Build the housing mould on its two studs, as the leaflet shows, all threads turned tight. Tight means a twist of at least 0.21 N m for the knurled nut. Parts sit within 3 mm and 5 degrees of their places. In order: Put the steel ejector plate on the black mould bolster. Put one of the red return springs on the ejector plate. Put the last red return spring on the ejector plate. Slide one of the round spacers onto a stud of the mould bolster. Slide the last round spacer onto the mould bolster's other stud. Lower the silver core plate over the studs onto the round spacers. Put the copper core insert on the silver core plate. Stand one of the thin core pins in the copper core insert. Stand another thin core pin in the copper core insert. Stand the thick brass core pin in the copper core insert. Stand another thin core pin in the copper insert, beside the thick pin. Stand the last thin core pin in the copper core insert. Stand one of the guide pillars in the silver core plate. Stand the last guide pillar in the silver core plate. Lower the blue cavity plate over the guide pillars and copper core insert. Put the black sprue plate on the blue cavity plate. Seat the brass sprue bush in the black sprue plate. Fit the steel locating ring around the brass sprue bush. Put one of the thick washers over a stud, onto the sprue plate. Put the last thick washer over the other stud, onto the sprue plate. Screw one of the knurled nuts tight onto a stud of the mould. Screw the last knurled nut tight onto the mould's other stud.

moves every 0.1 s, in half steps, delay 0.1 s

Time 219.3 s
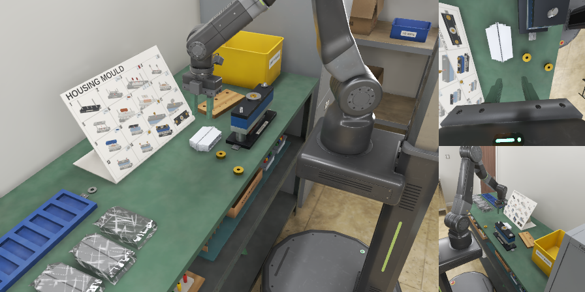C536 R479655496496600492588500453041e544529486

R423520431504500499500
R423522431503500500500
R421522435503500500500
R419524439503500498500
R418526440503500498500
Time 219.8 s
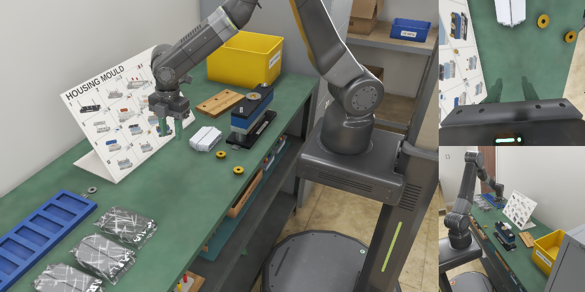C536 R457661477499600496588499453041e526541476

R417528443503500500500
R417530446503500500500
R416532451
R413534457503500500500
R411536461503500500500
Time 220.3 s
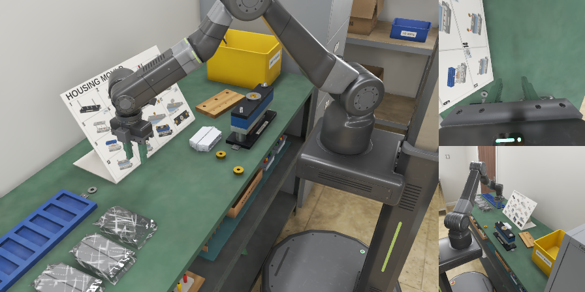C536 R432670462500600499588500453041e509560466

R409538467502500499500
R407540476
R412540485
R422538495
R441530503
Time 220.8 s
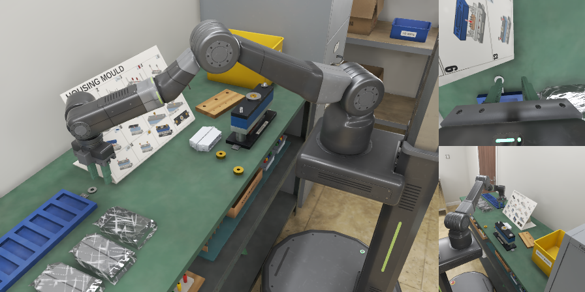C536 R408682456501600500588499453041e493589462

R465518507
R483508508
R495502504
hold
hold
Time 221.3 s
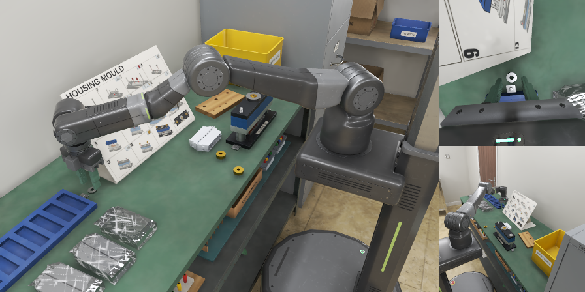C536 R402685457501600500588499453041e490598463

hold
hold
R504496505
hold
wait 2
R503504498
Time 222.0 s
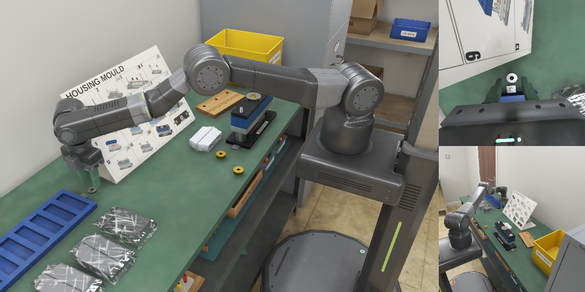C536 R402685458501600500588500453041e490598463

R503510498
R502518499
R501522502500500503500
R503518500
R503510500
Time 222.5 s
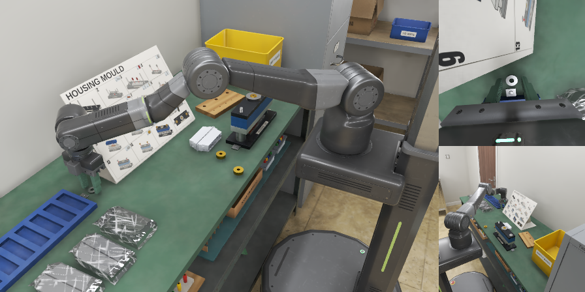C536 R402690457500600500588500453041e490600462

hold
hold
R503496500500500500460
R503498500
hold
hold
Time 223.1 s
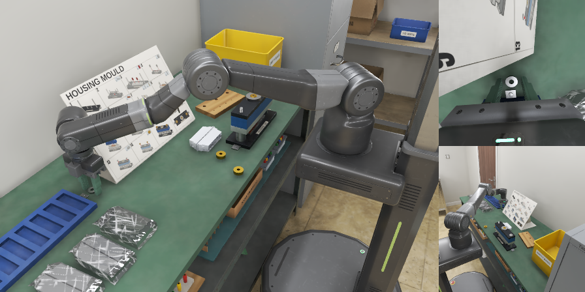C536 R402691457500600500588500453025e490601462

hold
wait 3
R504496502
R506488501
R510476500
R530464499
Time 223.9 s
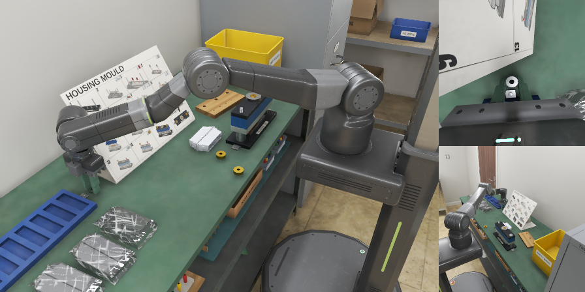C536 R403688457500600500588500453024e491598462

R553458499
R574450503
R587448508500498500500
R592448514500496500500
R593452521500494497500
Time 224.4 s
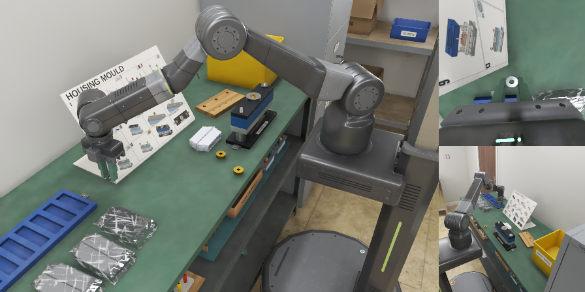C536 R422676459499600500589501454024e503570464

R592456527500494497500
R591458533500494500500
R591458538500492500500
R590462544500492497500
R588466548500492497500
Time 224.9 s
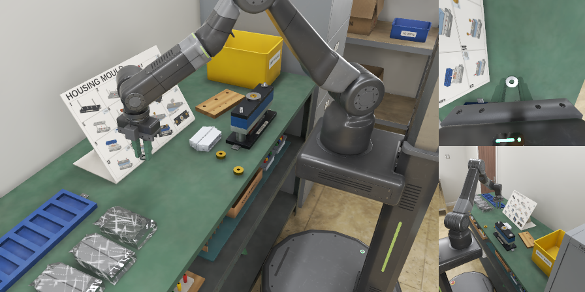C536 R447665468499600500592500461024e520548470

R588468551500492500500
R588470553500492500500
R584472556502492499500
R582476560502490499500
R584480562500490500500
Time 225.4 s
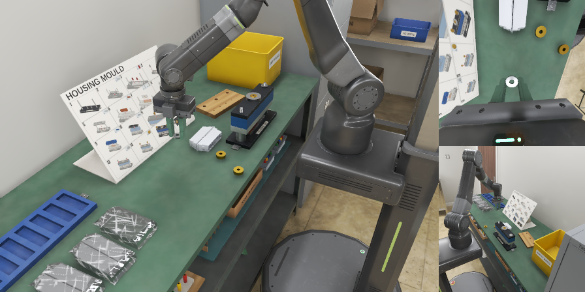C536 R470657483499600500595501468024e536534478

R583482564500492500500
R582484566502494499500
R581488564502494499500
R581492564500492500500
R582494566500494500500
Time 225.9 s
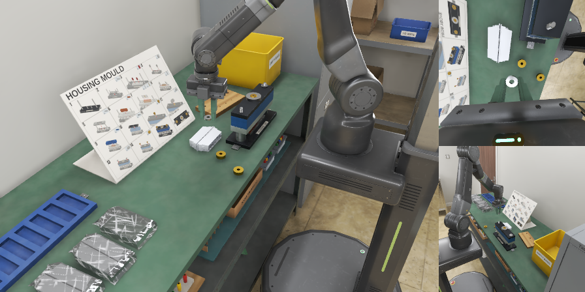C536 R492654501499600500597501475024e552526487

R581496564502494499500
R573500555
R560502544
R542502531
R526502517
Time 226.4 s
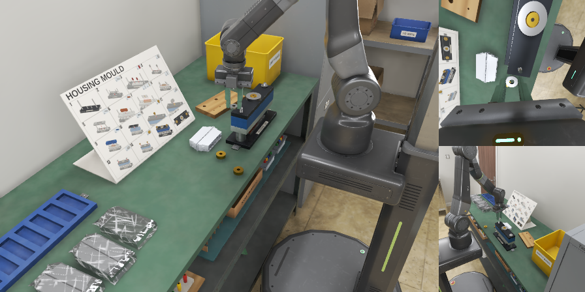C536 R510654515500600500598500478024e562522492

R512500506
R504500502
hold
hold
hold
hold
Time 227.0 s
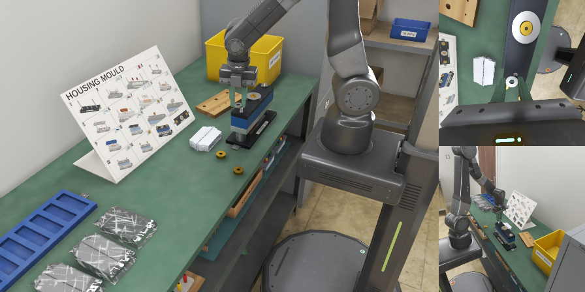C536 R511654516500600500598500478024e562522492

R499500498
hold
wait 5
R508498501
R515498503
R515502503
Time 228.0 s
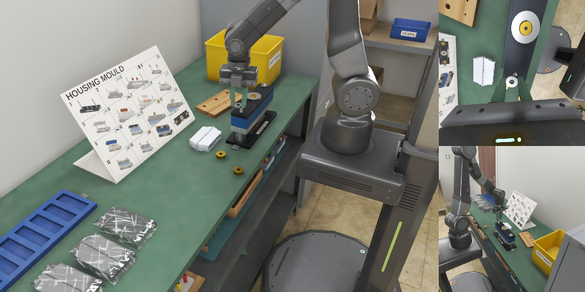C536 R513654516500600500598500478024e563522492

R510504503
hold
R503500500
hold
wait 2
R502504499
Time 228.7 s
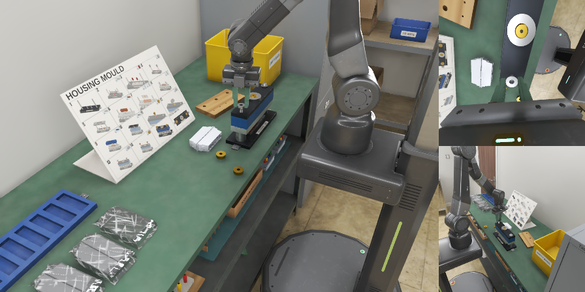C536 R514655516500600500598500478024e563522492

R502508499
R501510502
R501508502
R502508499
R502508499
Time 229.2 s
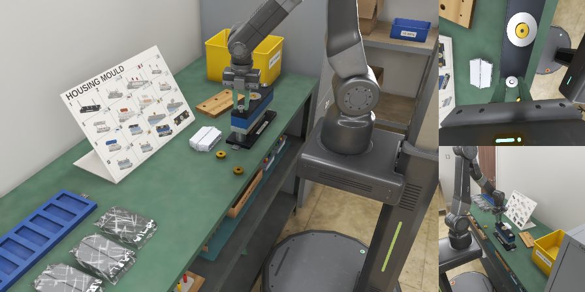C536 R514657516500600500598500478024e561522493

R501510502
R501510502
R502508499
R502508499
hold
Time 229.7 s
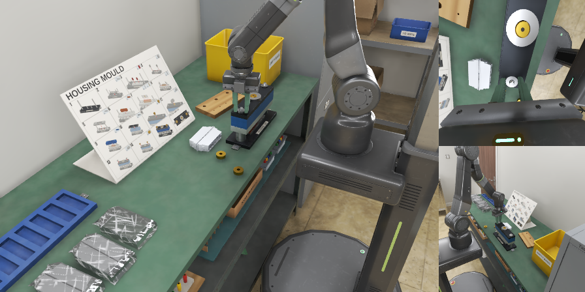C536 R514660516500600500598500478025e558523493

R500500500
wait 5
R501500502500500500516
hold
hold
hold
R502498499
